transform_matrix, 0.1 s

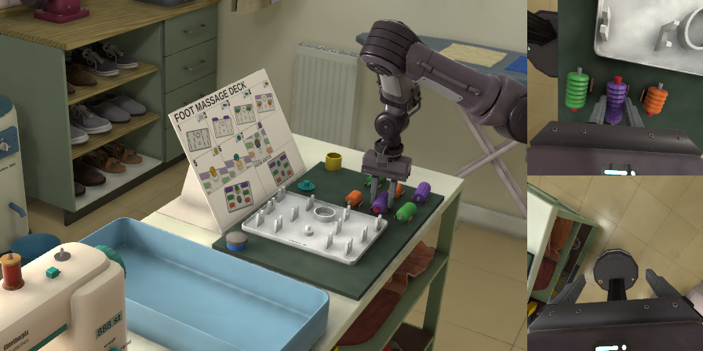R 375 -21 136, 0 0 -100, 0 -100 0, 110. L 341 410 34, -1 0 -100, 48 88 -1, 30. Base. Camera -1269 884 897, 89 -10 -44, -9 -100 5
right matrix: 1.000 0.000 -0.002 0.375 0.000 -1.000 -0.002 -0.021 -0.002 0.002 -1.000 0.136; gripper: 0.110
left matrix: -0.876 0.482 -0.009 0.341 0.482 0.876 -0.002 0.410 0.006 -0.006 -1.000 0.034; gripper: 0.030
base: 0.000 0.000 0.000

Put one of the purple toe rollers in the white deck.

right matrix: 1.000 0.000 -0.001 0.375 0.000 -1.000 -0.001 -0.021 -0.001 0.001 -1.000 0.136
left matrix: -0.876 0.482 -0.008 0.341 0.482 0.876 -0.002 0.410 0.006 -0.005 -1.000 0.036; gripper: 0.021
